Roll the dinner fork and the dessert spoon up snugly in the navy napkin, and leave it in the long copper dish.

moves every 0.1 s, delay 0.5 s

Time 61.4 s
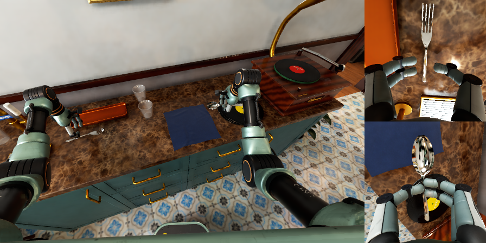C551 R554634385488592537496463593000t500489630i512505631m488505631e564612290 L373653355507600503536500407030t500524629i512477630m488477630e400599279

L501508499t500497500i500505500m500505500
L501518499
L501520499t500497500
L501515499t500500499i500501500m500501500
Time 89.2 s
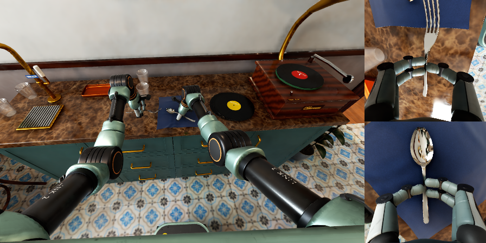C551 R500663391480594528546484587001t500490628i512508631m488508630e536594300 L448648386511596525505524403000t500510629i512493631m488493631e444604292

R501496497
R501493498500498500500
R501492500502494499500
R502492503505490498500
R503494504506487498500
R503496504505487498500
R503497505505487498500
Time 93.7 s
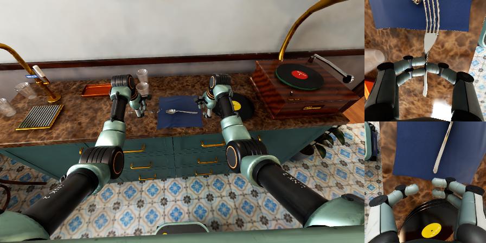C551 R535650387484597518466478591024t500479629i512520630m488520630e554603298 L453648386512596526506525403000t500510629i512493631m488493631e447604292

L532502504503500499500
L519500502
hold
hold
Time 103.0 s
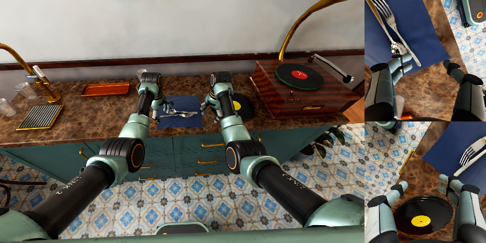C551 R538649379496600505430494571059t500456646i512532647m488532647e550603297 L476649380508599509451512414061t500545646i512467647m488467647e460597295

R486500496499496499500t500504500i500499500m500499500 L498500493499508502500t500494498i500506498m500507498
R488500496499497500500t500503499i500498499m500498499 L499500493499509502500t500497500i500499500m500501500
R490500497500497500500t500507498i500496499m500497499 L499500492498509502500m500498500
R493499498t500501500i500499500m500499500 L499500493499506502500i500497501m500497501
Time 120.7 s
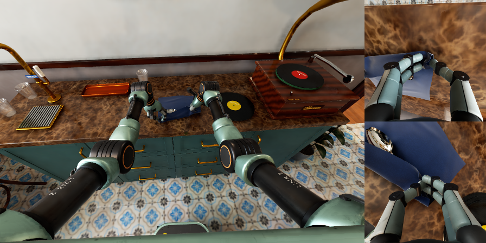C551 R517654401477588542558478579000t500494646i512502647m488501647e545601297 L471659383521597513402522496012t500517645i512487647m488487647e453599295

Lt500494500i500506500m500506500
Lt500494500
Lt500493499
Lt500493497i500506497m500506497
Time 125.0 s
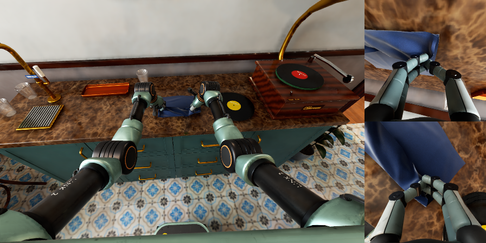C551 R518655401477588542558478579000t500494646i512502647m488501647e546601297 L470656399515589542401516501000t500506646i512498647m488498647e454600295

Rt500517490i500487493m500489493 Lt500482490i500514492m500513493
Rt500504496i500501497m500502497 Lt500496496i500500497m500500497
Rt500490499i500513499m500514499 Lt500510499i500487499m500487499
Rt500487500i500515500m500516500 Lt500513500i500485500m500484500
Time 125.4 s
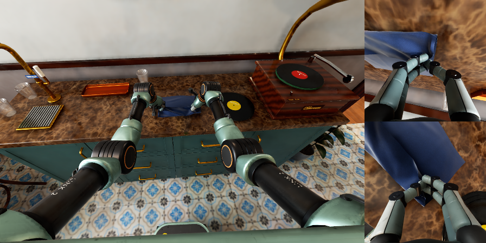C551 R519655401477588542558478579000t500494646i512502647m488501647e546601298 L470656400515589543401516501000t500506646i512498647m488498647e454600295

Rt500485502i500516501m500516502 Lt500515501i500484500m500484501
Rt500493501i500508501m500507501 Lt500507501i500492501m500492501
Ri500502500 Lt500502500i500498500
Rt500501500
Lm500501500
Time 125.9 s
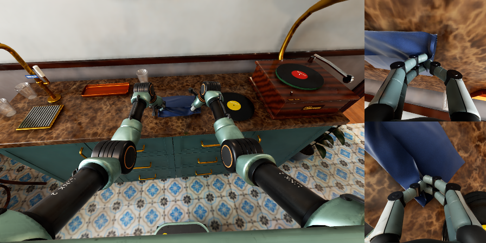C551 R519655401477588542558478579000t500493644i512505646m488505645e546601298 L469656400515589543401516501000t500507644i512495646m488495646e454600295

hold
hold
R501496498t500494500i500506500m500505500 L497491498t500505500i500494500m500494500
R502493498 L494483497499498499500
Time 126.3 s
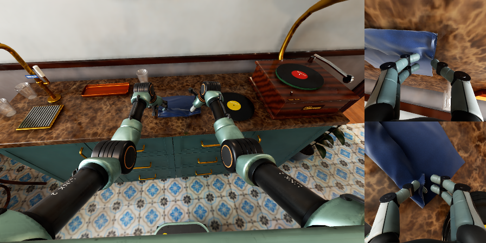C551 R519655401477588542558478579020t500481645i512518646m488519646e546601298 L469656400515589543401516501021t500520645i512482647m488482647e454600295

R503491499 L493479493496490496500
R504489498499500500500i500502500 L494480489492480493500t500502500i500498500
R505486498m500501500 L497486486490472491500
R505486496499500500500 L500492485490468490500
R505487491496501499500 L502497483489466489500
R504489485494502498500 L502498484490466489500
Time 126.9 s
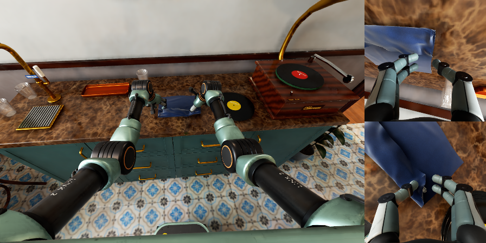C551 R520654401477588542558478579029t500476645i512523646m488522646e546601297 L468652399515590542401517498030t500524645i512477647m488477647e454600294

R501492481492503497500 L502499484490465490500
R500497479491503496500 L501498484490465491500
R500498479491503496500 L501498484490465492500
R501499479491503497500 L502499484491465493500
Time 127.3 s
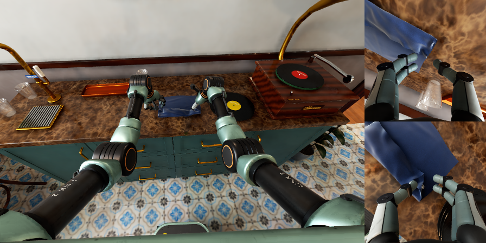C551 R521649400477589540558479579031t500475645i512524646m488524647e547601297 L467647393511593535414527456032t500525645i512476647m488476647e454601294

R500499479491503497500 L502499484491464494500
R500499479491503497500 L502498484491463494500
R500499479491503496500 L502498484491463495500
R500499479491503496500 L502499484492464496500
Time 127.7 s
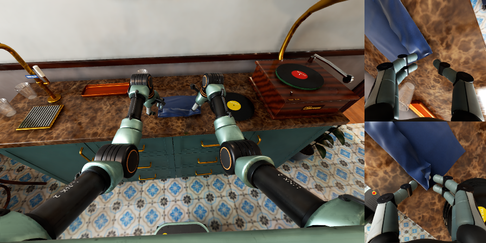C551 R522647393483594530560486579031t500475645i512524646m488524647e545602296 L467647387510596526452527417032t500525645i512476647m488476647e456602293

R499499480491503497500 L502499484492463496500
R500499482492503497500 L502498484492464497500
R501499484493502497500 L501498484491464498500
R500499487494502498500 L501499485492466498500
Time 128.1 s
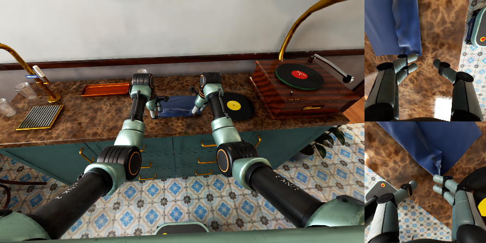C551 R523647384488597519563493577031t500475645i512524646m488524647e543603295 L468647381507598518503517402032t500525645i512476647m488476647e457603292

R500499491 L501499490495478499500
R500499496
L500498499500499500500
hold
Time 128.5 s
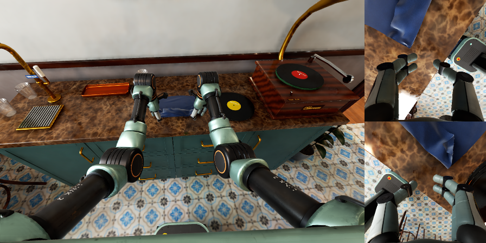C551 R523647376493600507566499575031t500475645i512524646m488524647e541603294 L469647374505599509553505416032t500525645i512476647m488476647e459603291

hold
B506499500
B517498501
B529496502
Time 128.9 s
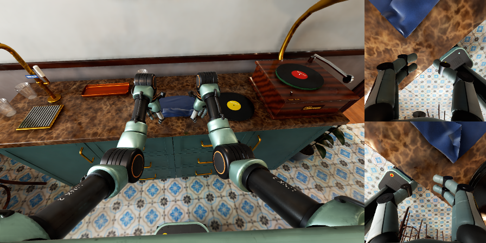C551 R523647373495600503567501574031t500475645i512524646m488524647e540603294 L469647371505600504574499432032t500525645i512476647m488476647e460603290

B539495503
B546494503
B553493503
L500498497 B555492503
B553492503
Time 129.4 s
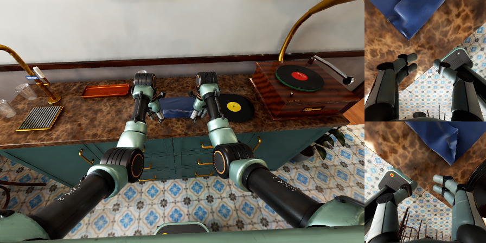C551 R523646375495600504567501574031t500475645i512524646m488524647e540603295 L469646372505600505574500432032t500525645i512476647m488476647e460604291

B548493503
B541495503
B532496502
B521497501
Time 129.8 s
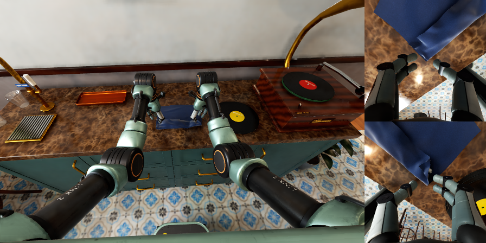C551 R523647374495600504567501574031t500475645i512524646m488524647e540603294 L469647371505600504574499432032t500525645i512476647m488476647e460603291

hold
hold
hold
hold
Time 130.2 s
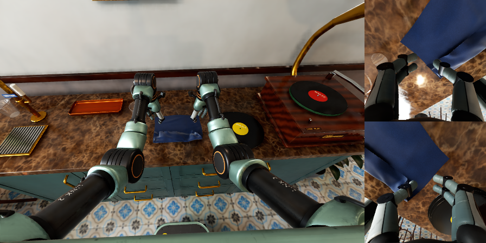C552 R523647373495600503567501574031t500475645i512524646m488524647e539603290 L469647370505600504574499432032t500525645i512476647m488476647e459604287

hold
hold
hold
hold
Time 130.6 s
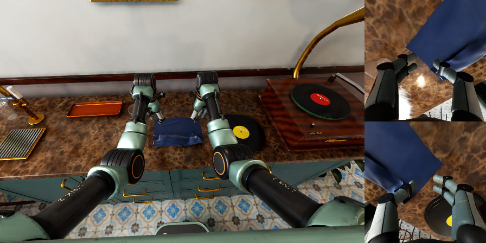C551 R523647373495600503567501574031t500475645i512524646m488524647e540604293 L469647370505600504574499432032t500525645i512476647m488476647e460604289

hold
hold
hold
R493511507499500498500 L502512507499500502500
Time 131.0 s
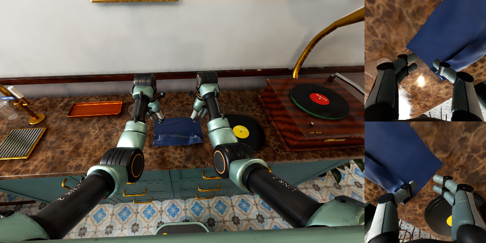C551 R523647373495600503567501574031t500475645i512524646m488524647e540603294 L469647371505600504574499432032t500525645i512476647m488476647e460603290

R487523514498500496500 L505524515498499504500
R486527514498500496500 L505528515497499504500
R491524509499500497500 L503523510
R495518503 L501518503500500501500
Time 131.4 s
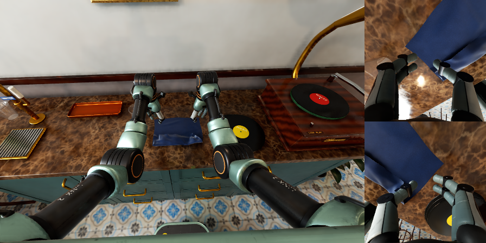C551 R523647374495600504567501574031t500475645i512524646m488524647e540603294 L469647371505600504574499432032t500525645i512476647m488476647e460604291

R499511499 L500511498
R500505497501500500500 L500505497
R501501497
hold
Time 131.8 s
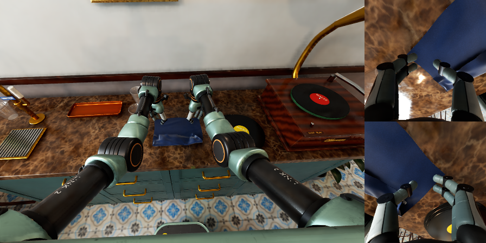C551 R518658378500600500567500574031t500475645i512524646m488524647e539593301 L471658376500600500574500433032t500525645i512476647m488476647e459595297

hold
R500501498t500502500i500497500m500497500 L500501497t500497500i500503500m500503500
Rt500504500i500496500m500495500 L501501497t500496500i500505500m500505500
R499501497i500496500 L502501496t500496500
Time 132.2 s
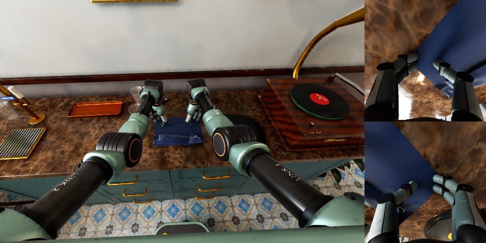C551 R518661379501600501567499574031t500475645i512524646m488524646e539591303 L471661377500600501574501433032t500525645i512476647m488476647e459594298

R499501496t500504500i500496500m500495500 Lt500496500i500505500m500505500
Rt500504500i500496500m500496500 L501501497t500496500i500505500m500505500
R500501497t500504500i500496500m500496500 L501501497t500496500i500505500
R500501497t500504500i500496500m500496500 L501501496t500496500i500505500m500505500
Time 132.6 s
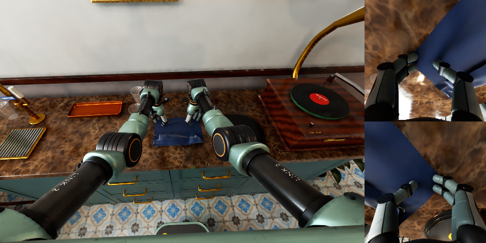C551 R517661379501600501567499574028t500477645i512522646m488522646e539591303 L471661377500600501574501433028t500523645i512478646m488478646e459594298

R500501496t500504500i500496500m500496500 L501501496t500496500i500505500m500504500
R500501496t500504500i500496500m500496500 L501501496t500496500i500505500m500505500
R500501496t500504500i500496500m500496500 L501502496t500496500i500505500m500505500
R500501497t500504500i500496500m500496500 L501502497t500495500i500505500m500505500
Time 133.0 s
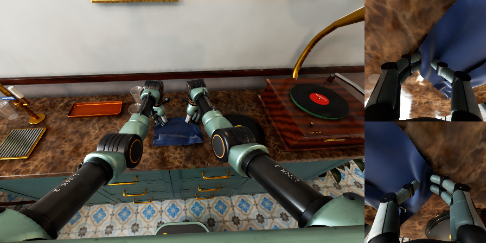C551 R517661379500600501567499574020t500480645i512518646m488517646e538592302 L472661377500600501574501433019t500519645i512483646m488483646e459594298

R500501497t500504500i500496500m500496500 L501502497i500505500m500504500
Rt500504500i500496500m500496500 Lt500495500i500505500m500504500
Rt500504500i500496500m500496500 Lt500495500i500505500m500505500
Rt500504500i500496500m500496500 Lt500495500i500505500
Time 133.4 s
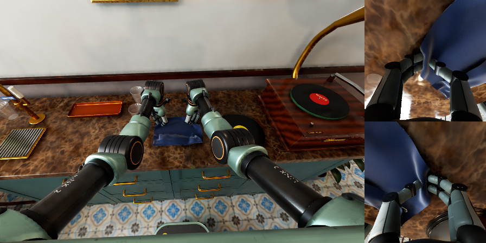C551 R516661378500600501567499574010t500485645i512513646m488512646e538593301 L473661376500600501574501433009t500515645i512490646m488489646e460596297

Rt500505500i500496500m500496500 L499502498t500501500i500504500m500505500
Rt500499500i500496500m500495500 Lt500498500i500501500m500501500
Rt500499500i500495500m500495500 Lt500490496i500507497m500506497
Ri500495500 Lt500482492i500512494m500511494
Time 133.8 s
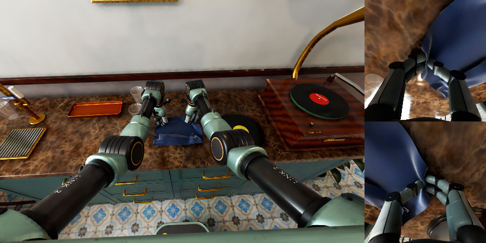C551 R516661378500600501567499574002t500488645i512508646m488507646e537594301 L473661376500600501574501433000t500511646i512496647m488494646e460596297

Rt500505498i500498499m500498499 Lt500477488i500516491m500515492
Rt500514495i500493496m500492496 Lt500478488
Rt500522490i500488493m500487493
Rt500522489i500486492m500485492
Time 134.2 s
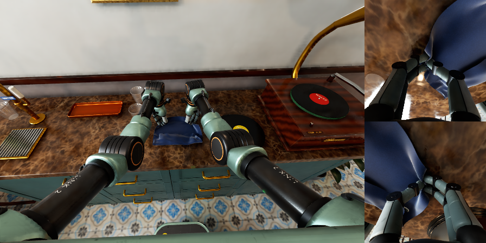C551 R516661378500600501567499574000t500489646i512504646m488503647e537594301 L473660376500600501574501433000t500511646i512498647m488497647e460596297

hold
Rt500521489
hold
hold
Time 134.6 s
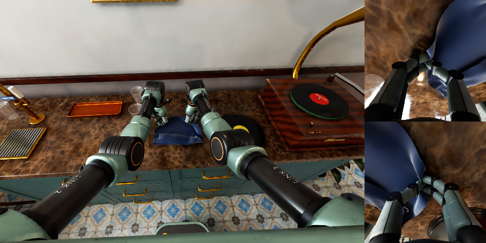C551 R516661378500600501567499574000t500491645i512502646m488501646e537594301 L473661376500600501574501433000t500509645i512498646m488498646e460596297

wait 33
R502496497501497502500 L498496496501503499500
R502489494501494504500 L498490494502506496500
R502480490502491507500 L500482491503509492500
R501474487503489510500 L500477487504512491500
R502474483505486511500 L500477484505514490500
R502475481506485511500 L500478483506515490500
R502479479506485511500 L500482482507515490500
R501482478506485510500 L500485481507515490500
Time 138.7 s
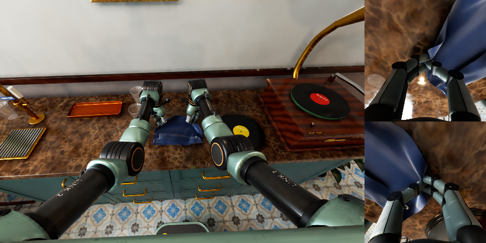C551 R516656375494600502561502579000t500491645i512502646m488501646e538600295 L473657373506600503569498427000t500509645i512498646m488498646e460601291

R502486476507485510500 L500488479507514491500
R502488475508485510500 L500489478508514491500
R502491474508485509500 L501492476509515492500
R502493473509484508500 L500494476509515493500
